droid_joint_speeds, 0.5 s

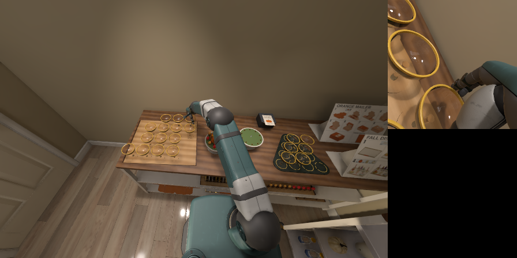R joints -22 64 64 15 -8, 742 280 111, 4 -8 -100, 88 47 0, 93, tips 15 -7 124, 21 101 126, 4 101 126. Torso joints 671. Base. Camera 16 181 858, 63 6 -77, 10 -100 0

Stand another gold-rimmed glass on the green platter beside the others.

[0.00, 0.00, 0.00, 0.00, 0.00, 0.16, 0.000, 0.014, -0.001, 0.000, -0.008, -0.002, 0.001, -0.014, -0.001, 0.000, 0.000, 0.000, 0.000]
